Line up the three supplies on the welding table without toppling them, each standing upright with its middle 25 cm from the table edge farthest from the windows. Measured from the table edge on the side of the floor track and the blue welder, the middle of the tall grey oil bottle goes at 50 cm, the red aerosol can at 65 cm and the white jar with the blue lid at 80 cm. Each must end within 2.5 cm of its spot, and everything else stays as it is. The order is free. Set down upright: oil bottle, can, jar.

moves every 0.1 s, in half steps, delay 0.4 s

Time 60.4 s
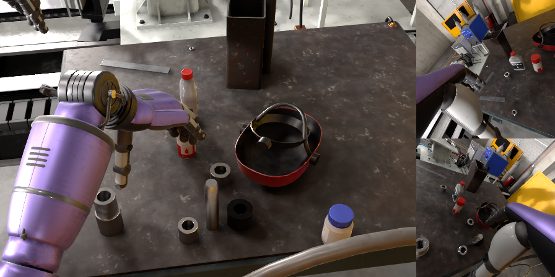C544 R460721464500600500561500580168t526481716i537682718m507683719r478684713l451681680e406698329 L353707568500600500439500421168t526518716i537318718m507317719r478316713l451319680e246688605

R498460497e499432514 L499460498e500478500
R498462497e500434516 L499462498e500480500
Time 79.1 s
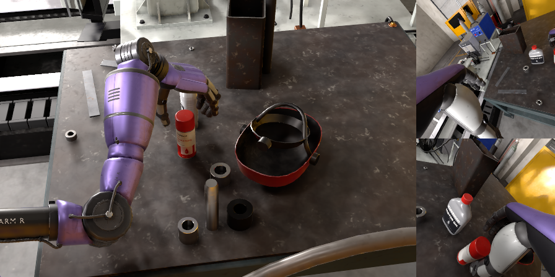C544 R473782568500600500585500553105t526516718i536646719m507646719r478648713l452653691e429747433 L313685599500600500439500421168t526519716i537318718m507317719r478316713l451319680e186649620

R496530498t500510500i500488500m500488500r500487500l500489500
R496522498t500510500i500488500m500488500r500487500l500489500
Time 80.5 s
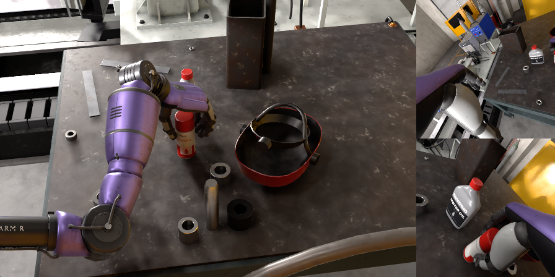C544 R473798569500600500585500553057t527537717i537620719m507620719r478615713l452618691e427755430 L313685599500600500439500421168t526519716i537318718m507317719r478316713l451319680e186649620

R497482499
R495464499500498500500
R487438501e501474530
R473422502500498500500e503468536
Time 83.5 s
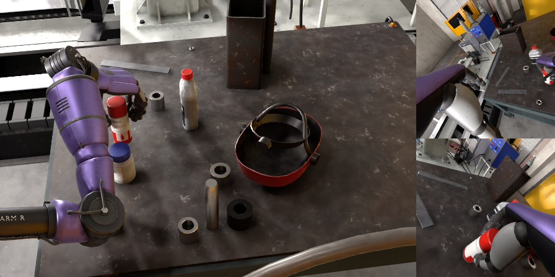C544 R416791579500600500574500568057t526537718i537620720m507621720r478614713l452617691e421760444 L313685599500600500439500421168t526519716i537318718m507317719r478316713l451319680e186649620

R499502498
hold
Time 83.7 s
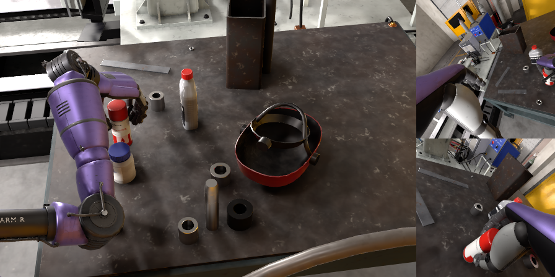C544 R416795579500600500574500568057t526537718i537620720m507620720r478614713l452617691e421762443 L313685599500600500439500421168t526519716i537318718m507317719r478316713l451319680e186649620

hold
R499500498t500512498i499493498m501496498
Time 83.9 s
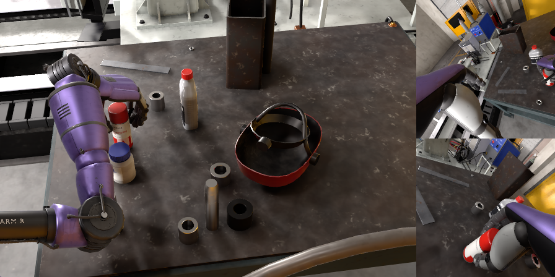C544 R416798579500600500574500568057t526537718i537620720m507620720r478614713l452617691e420763442 L313685599500600500439500421168t526519716i537318718m507317719r478316713l451319680e186649620

R499498498t500499500i500499500m500499500
Rt500499500i500501500m500501500r500502500l500502500
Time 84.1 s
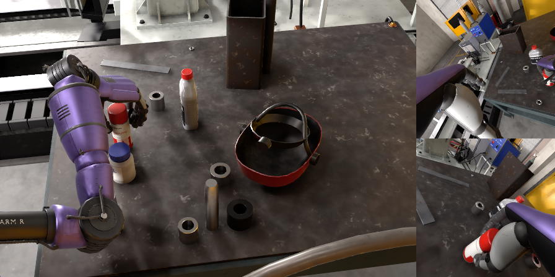C544 R416798579500600500574500568057t526537718i537620720m507620720r478614713l452617691e420763442 L313685599500600500439500421168t526519716i537318718m507317719r478316713l451319680e186649620

Rt500498500i500503500m500503500r500503500l500503500
Rt500497500i500504500m500504500r500505500l500505500
Rt500494500i500511500m500509500r500512500l500512500
Rt500495500i500510500m500509500r500515500l500515500
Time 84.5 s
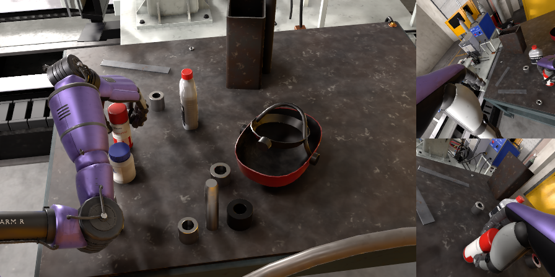C544 R416798579500600500574500568060t526535718i537620720m507621720r478614713l452617691e420763442 L313685599500600500439500421168t526519716i537318718m507317719r478316713l451319680e186649620

R499484498t500495500i500508500m500508500r500514500l500515500
R499466498500502500500t500490500i500511500m500512500r500516500l501514499e500482523
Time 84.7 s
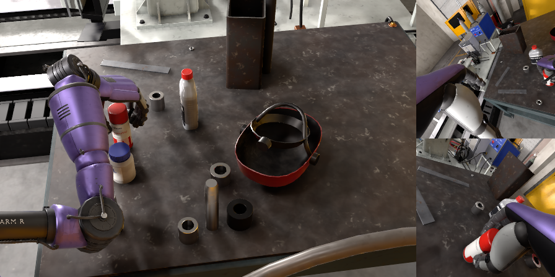C544 R416798579500600500574500568062t526534718i537622720m507623719r478616713l452619691e420763442 L313685599500600500439500421168t526519716i537318718m507317719r478316713l451319680e186649620

R500440500500504500500t500482500i500518500m500518500r500518500l500519500e502470531
R503418501500506500500t500478500i500522500m500521500r500521500l500523498e499464542
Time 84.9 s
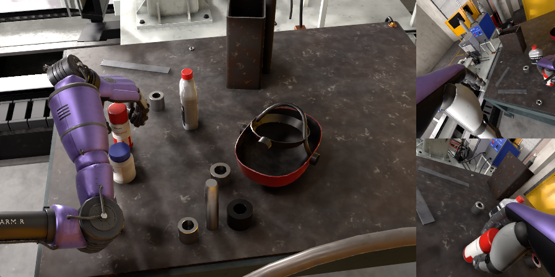C544 R416798579500600500574500568072t526530718i537629720m507628720r478624713l452627692e420763442 L313685599500600500439500421168t526519716i537318718m507317719r478316713l451319680e186649620

R510402506498508501500t500486499m500516499r500516499e499454549
R518394510498508501500i500507499
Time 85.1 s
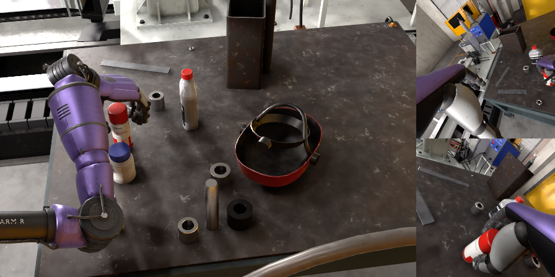C544 R416796579500600500574500567079t526528718i537633720m507633720r478633713l452636692e420763442 L313685599500600500439500421168t526519716i537318718m507317719r478316713l451319680e186649620

R528392516498512501500t501500500m500503500
R538398521497514499500r500501500
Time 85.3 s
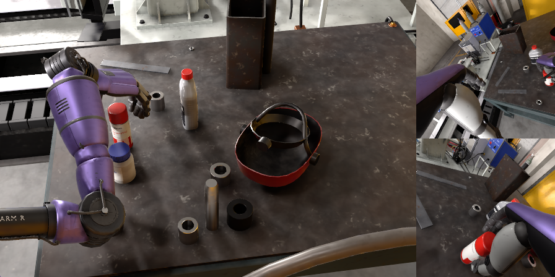C544 R416789579500600501575499566104t526516718i537646720m507646720r478646713l452650692e421760444 L313685599500600500439500421168t526519716i537318718m507317719r478316713l451319680e186649620

R553412531499518498500
R570428540501522497500
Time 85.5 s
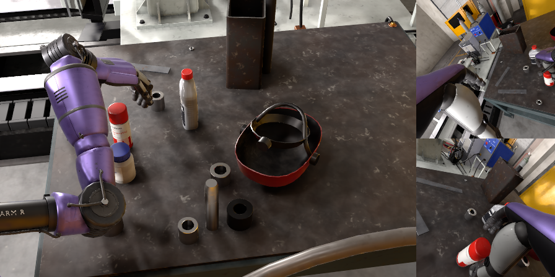C544 R418778580500600501577499563124t526506717i537656720m507656719r478656713l452661689e422755447 L313685599500600500439500421168t526519716i537318718m507317719r478316713l451319680e186649620

R582450544502524496500e483446557
R590470549504524495500e479452554
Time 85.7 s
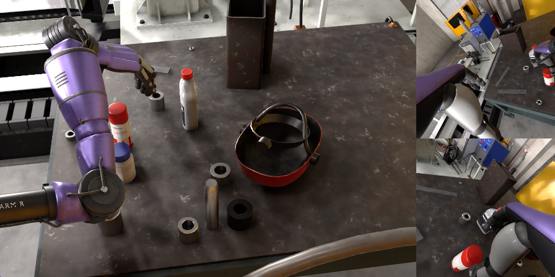C544 R422767582499600500581501559125t526506717i537657719m507658719r478658712l452661689e422748453 L313685599500600500439500421168t526519716i537318718m507317719r478316713l451319680e186649620

R594488549506526494500e473464556
R595498550507528491500e466468560
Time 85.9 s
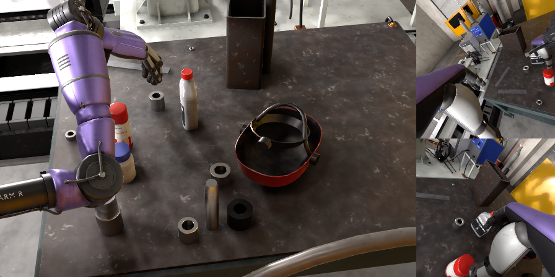C544 R428758586498600499585502553125t527506718i537657719m507658719r478658712l452661689e421741459 L313685599500600500439500421168t526519716i537318718m507317719r478316713l451319680e186649620

R591506548507528489500
R584510543507524489500
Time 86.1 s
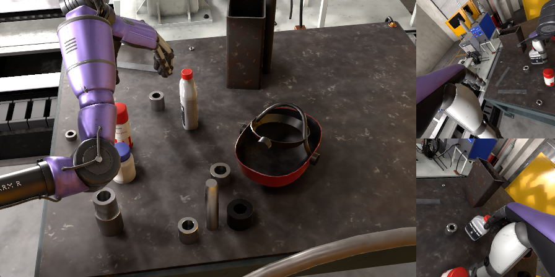C544 R438753591497600498589503545125t527506718i537657719m507658719r478658712l452661689e420734466 L313685599500600501439500421168t526519716i537318718m507317719r478316713l451319680e186649620

R574510538509522488500
R566510533509520488500
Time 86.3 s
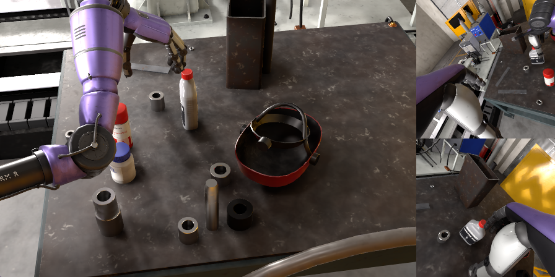C544 R448752597495600497593505536125t527507718i537657719m507658719r478658712l452661689e417728472 L313685599500600501439500421168t526519716i537318718m507317719r478316713l451319680e186649619

R552512525508516486500
R539516519508512486500
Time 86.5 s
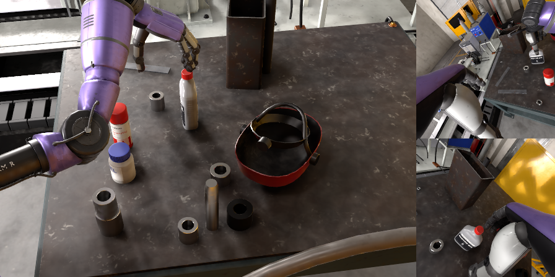C544 R458753602495600496596506526125t527507718i537657719m507658719r478658712l452661689e413723479 L313685599500600501439500421168t526519716i537318718m507317719r478316713l451319680e186649619

R522514510508508486500
hold
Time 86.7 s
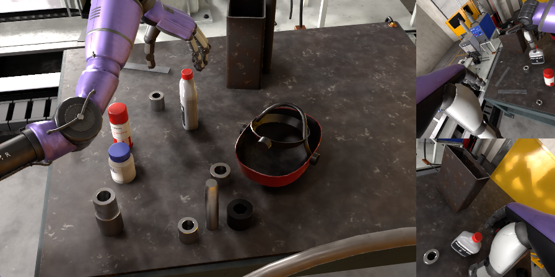C544 R466755607494600497598507519125t527507718i537657719m507658719r478658712l452661689e408718486 L313685599500600500439500421168t526519716i537318718m507317719r478316713l451319680e186649619

R500502496
hold
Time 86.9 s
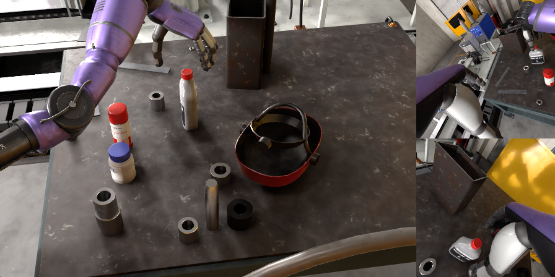C544 R471756610494600497599506514125t527507718i537657719m507658719r478658712l452661689e403713491 L313685599500600501439500421168t526519716i537318718m507317719r478316713l451319680e186649619

Ri500498500m500499500r500499500l500499500
R499516498t500509500i500490500m500491500r500490500l500491502
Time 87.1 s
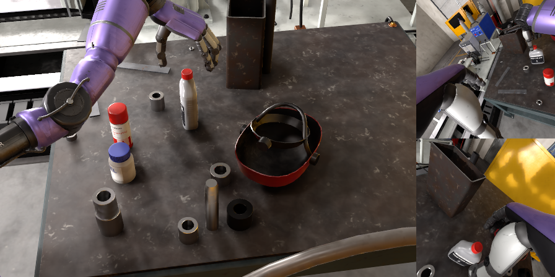C544 R474757611497600498599503511125t527507718i537657719m507658719r478658712l452661689e401712493 L313685599500600500439500421168t526519716i537318718m507317719r478316713l451319680e186649619

R499542498t500512500i500487500m500488500r500488500l500488501
R499568498t500511500i500487500m500488500r500488500l499491500
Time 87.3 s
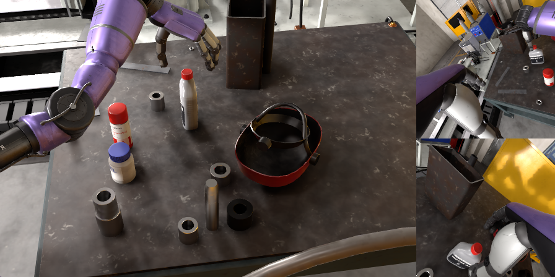C544 R474757611500600500599500511125t527507718i537657719m507658719r478658712l452661689e402715491 L313685599500600500439500421168t526519716i537318718m507317719r478316713l451319680e186649620

R499584498t499510500i500487500m500488500r500488500l499496498
R498584497t499510500i500488500m500488500r500488500l499492499e479530519
